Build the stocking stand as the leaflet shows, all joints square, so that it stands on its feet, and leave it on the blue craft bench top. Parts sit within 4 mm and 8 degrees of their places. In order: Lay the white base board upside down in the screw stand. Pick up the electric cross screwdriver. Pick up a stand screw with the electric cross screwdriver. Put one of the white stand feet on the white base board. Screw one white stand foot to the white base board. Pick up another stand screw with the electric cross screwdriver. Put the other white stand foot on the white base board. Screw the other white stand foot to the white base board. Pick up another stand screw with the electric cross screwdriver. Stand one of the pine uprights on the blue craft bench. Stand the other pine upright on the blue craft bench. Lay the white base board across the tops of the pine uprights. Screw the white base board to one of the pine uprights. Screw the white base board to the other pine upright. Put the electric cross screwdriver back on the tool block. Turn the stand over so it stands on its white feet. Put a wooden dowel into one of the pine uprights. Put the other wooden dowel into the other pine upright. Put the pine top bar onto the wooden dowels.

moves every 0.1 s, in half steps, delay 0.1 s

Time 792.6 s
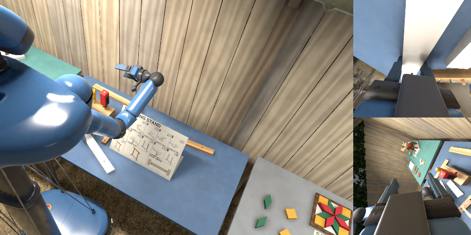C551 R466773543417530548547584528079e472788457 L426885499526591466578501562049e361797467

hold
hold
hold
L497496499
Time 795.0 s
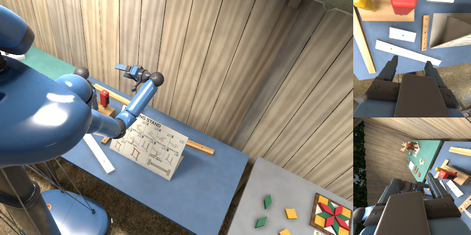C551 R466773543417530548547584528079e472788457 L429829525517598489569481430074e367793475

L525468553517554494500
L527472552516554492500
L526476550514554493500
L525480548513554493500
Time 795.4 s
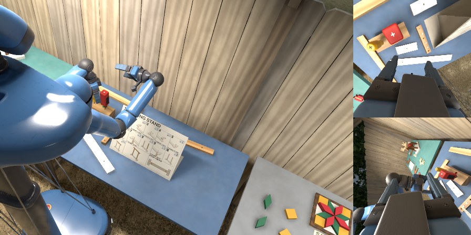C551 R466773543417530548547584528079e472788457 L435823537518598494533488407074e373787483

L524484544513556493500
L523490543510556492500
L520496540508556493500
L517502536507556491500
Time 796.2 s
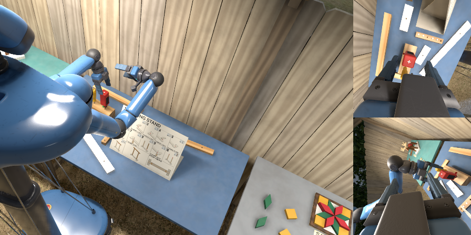C551 R466773543417530548547584528079e472788457 L443823552524596486456498410074e379773497

L501504502501510497500
L500500500
L500498500500500500500
hold
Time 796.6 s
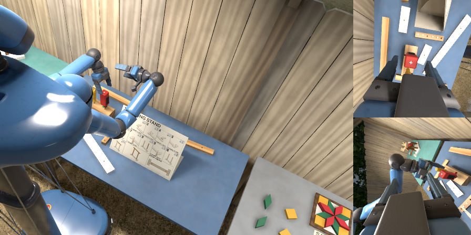C551 R466773543417530548547584528079e472788457 L443824552525596485452499412074e380773498

hold
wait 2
L499512498
L499528498
L499548498
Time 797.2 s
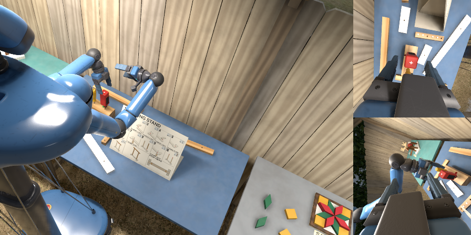C551 R466773543417530548547584528079e472788457 L443826552525596485452499412074e379773498

L499560498
L499560498
L500556500
L500552500
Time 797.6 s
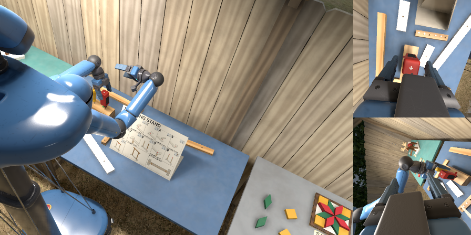C551 R466773543417530548547584528079e472788457 L443838552525596485452498412074e380772498

L500548500
L500534500
L500520500
L498510501
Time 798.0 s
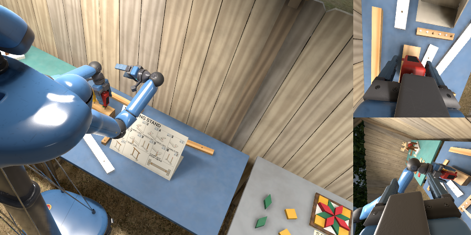C551 R466773543417530548547584528079e472788457 L443847552525596485452499412074e381769500

hold
hold
L499498498500500500460
L499500498500500500460
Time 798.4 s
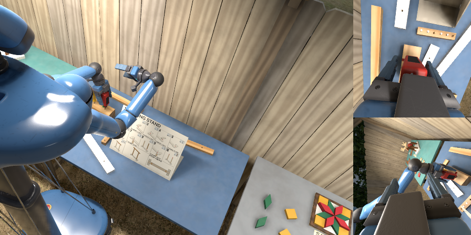C551 R466773543417530548547584528079e472788457 L443848552525596485452499412074e381769500

L499500498500500500460
hold
L500498500500500500460
L500500500500500500460
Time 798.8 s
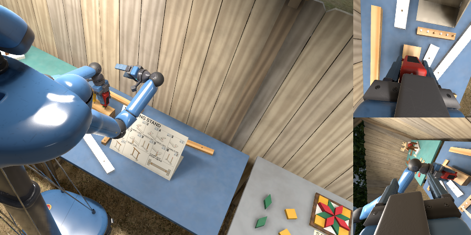C551 R466773543417530548547584528079e472788457 L443848552525596485452499412047e381769500

L500500500500500500490
L500500500500500500490
L500500500500500500490
hold
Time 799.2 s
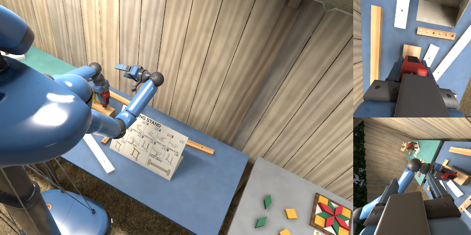C551 R466773543417530548547584528079e472788457 L443848552525596485452499412046e381769500

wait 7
L500502500
hold
hold
hold
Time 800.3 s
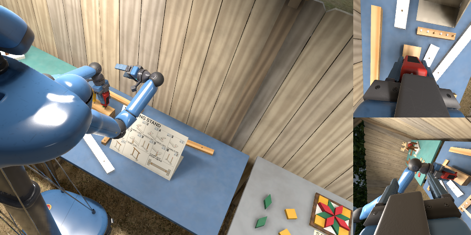C551 R466773543417530548547584528079e472788457 L443848552525596485452499412046e382769500

hold
hold
hold
hold
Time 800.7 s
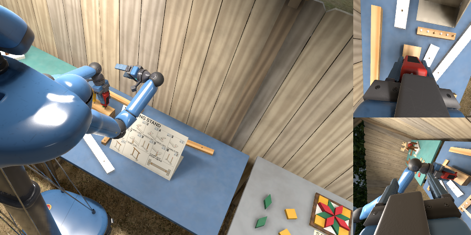C551 R466773543417530548547584528079e472788457 L443848552525596485452499412046e382769500

hold
hold
hold
hold
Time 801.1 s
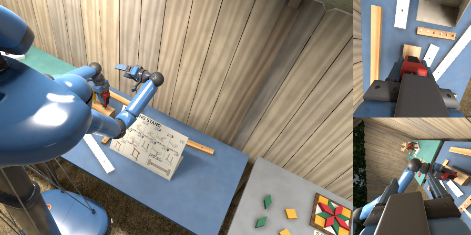C551 R466773543417530548547584528079e472788457 L443848552525596485452499412046e382769500

hold
hold
hold
hold
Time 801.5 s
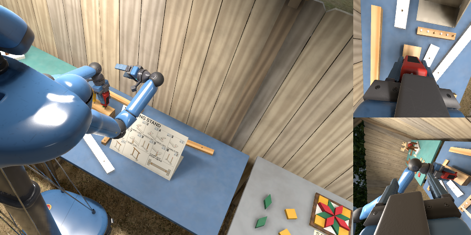C551 R466773543417530548547584528079e472788457 L443848552525596485452499412046e382769500

hold
hold
hold
L500500500
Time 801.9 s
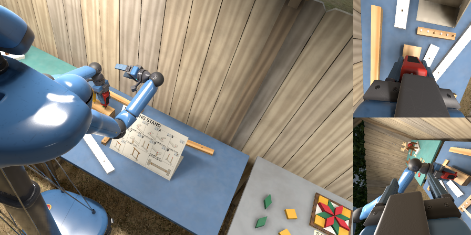C551 R466773543417530548547584528079e472788457 L443848552525596485452499412046e382769500

L500494500
L500484500
L500464500
L500450500
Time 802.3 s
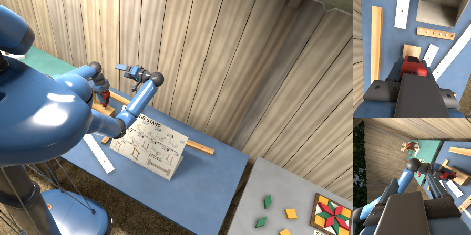C551 R466773544417530548547584528079e472788457 L443845552525596485452498412046e380771499

L499442498
L499442498
L500442500
L503440497501498497500
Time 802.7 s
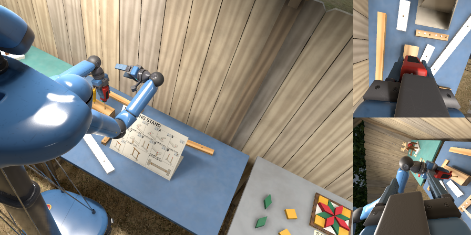C551 R466773543417530548547584528079e472788457 L443833552525596485452499412046e379773497

L513440476502488493500
L522446448500478489500
R499498496 L527462420502462489500
L526480404504448488500
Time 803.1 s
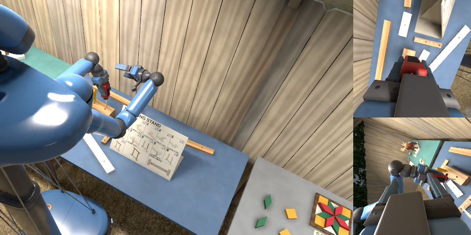C551 R466773544417530548547584528079e472788457 L447822542533594492469503405046e376783487

L520492395502444489500
L516500395502446493500
L516518395498460501500
L519534398494478508500
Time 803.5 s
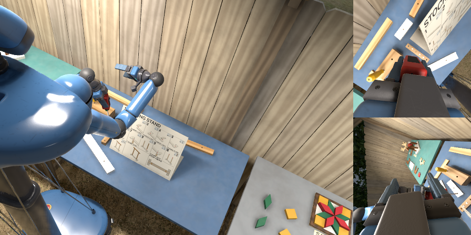C551 R466773543417530548547584528079e472788457 L451823519537593507506505400046e369794468

L517542422491496512500
L512546449491508512500
L506544475
L501538491499502503500
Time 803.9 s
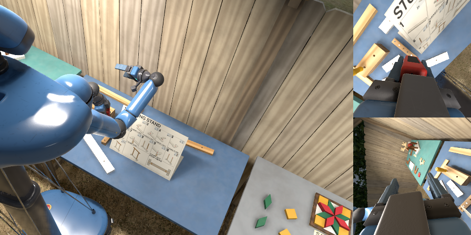C551 R466773543417530548547584528079e472788457 L454833506530595503506501400046e370795464

L497528499
L498516501
hold
hold
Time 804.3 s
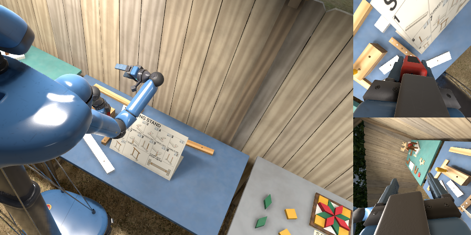C551 R466773543417530548547584528079e472788457 L454838506529596503506501400046e369795463

hold
hold
L497502499498500501500
L497504499
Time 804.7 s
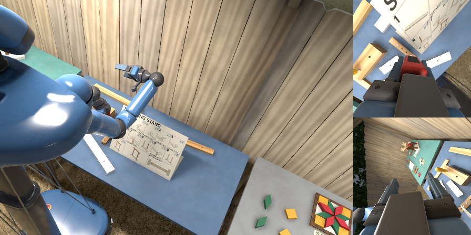C551 R466773543417530548547584528079e472788457 L454838506529596502506500400046e369795463

L499508498498498501500
L499510498
L499510498
L500508500
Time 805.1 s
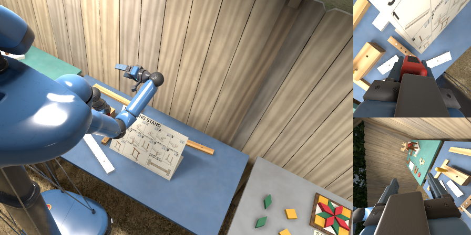C551 R466773543417530548547584528079e472788457 L454841506529596501507499400046e369795463

L500508500
L497510499
hold
hold
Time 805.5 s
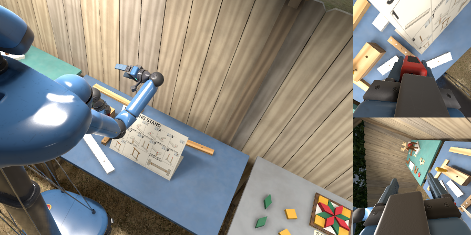C551 R466773543417530548547584528079e472788457 L454841506529596502507500400046e369795463

L499506498498500501500
hold
hold
hold
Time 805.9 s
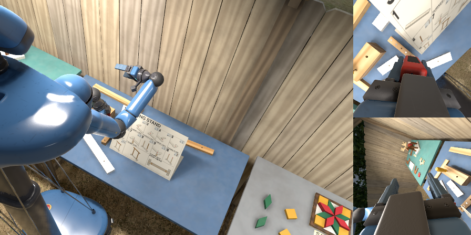C551 R466773543417530548547584528079e472788457 L454841506529596502507500400046e369795463

L497500499
L497492499
L500478500
L500462500
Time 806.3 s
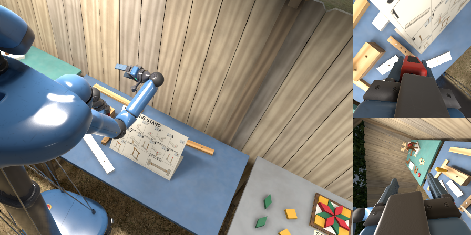C551 R466773543417530548547584528079e472788457 L453840506529596501507499400046e369795463

L500456500
L500458500
L500468500
L500480500
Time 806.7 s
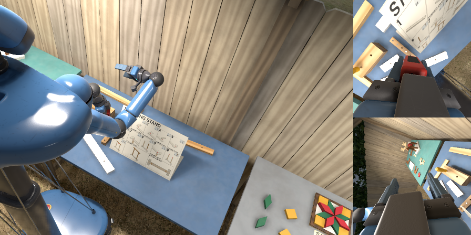C551 R466773543417530548547584528079e472788457 L453832506529596501507499400046e371795464

L500490500
hold
hold
L498478513504496499500
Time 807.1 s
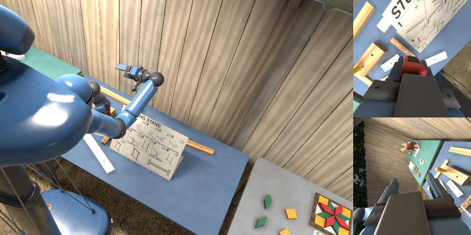C551 R466773543417530548547584528079e472788457 L454831506529596501507499400046e371795464

L495458534508490497500
L490446567511480496500
L483440595516470492500
L476424600518466490500
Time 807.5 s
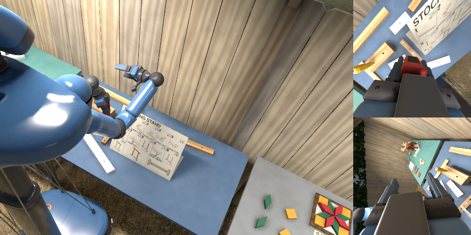C551 R466773543417530548547584528079e472788457 L452820520531594514522507403046e372793468

L469412587515464488500
L459402572513466489500
R497500497500500500489 L452400562513468489500
R490512497501498496500 L442410565516472492500
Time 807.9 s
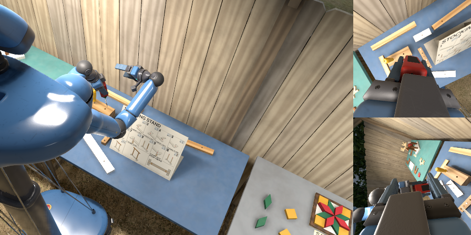C551 R466773543417530548547584528079e472788456 L443800537533589532547514413046e373791474

R480528497500496489500 L434424576520478497500
R460554495500494481500 L427438587524482502500
R444578492499490473500 L422448591528484507500
R434590487494486466500 L419454588527484510500
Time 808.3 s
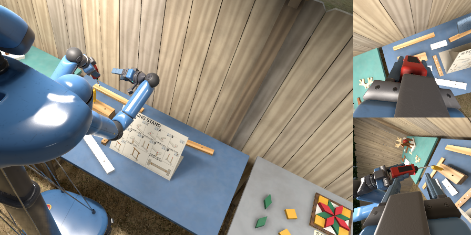C551 R458785542420541543556577530068e466791454 L427786556527582552559529424046e371789480

R431592480493482462500 L422460579526486512500
R432594475490480461500 L440470557520490510500
R435596472488478460500 L463482534513494508500
R441598470485476457500 L484492514
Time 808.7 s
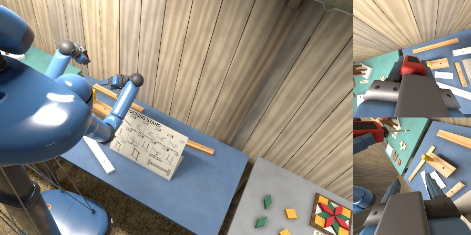C551 R443806538431566528572560535068e456795451 L414779569516575565562543435046e368788484

R445600471482474455500
R451602475484474455500
R457606481486474454500 L499498498
R468608486488474455500
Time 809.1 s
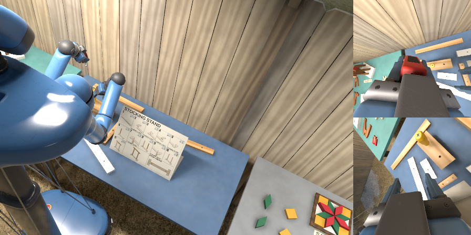C551 R432829532454589507581538545068e447796451 L413779570516574565562544435046e368788484

R476610492493474456500
R486612496498472458500
R496612499502470463500
R504608499506470468500
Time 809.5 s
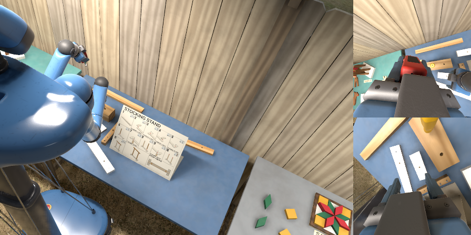C551 R428855531484599497577515562068e441795453 L413779570516574565562544435046e368788484

R509598497507470472500
R507572495506476481500
R505542496505486490500
R504518499
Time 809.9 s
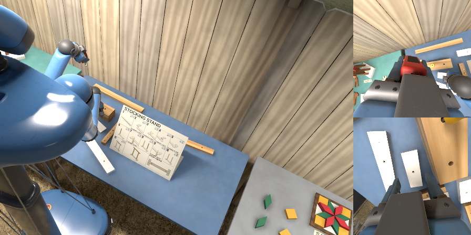C551 R430871531499600499566501575068e438795453 L413779570516574565562544435046e368788484

R502504499502498499500
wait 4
L499496498
hold
hold
hold
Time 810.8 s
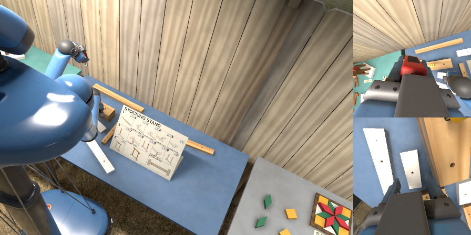C551 R430872531499600500566500575068e438795453 L413779570516574565562544435046e368788484

R500510500
R500522500
R500536500
R502546499501502497500
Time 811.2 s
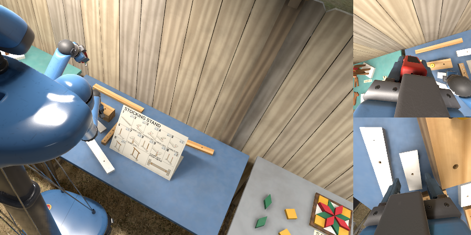C551 R430877531499600500566500575068e438795455 L413779570516574565562544435046e368788484

R502544499
R500534500500500500500
R498522501
R500514500
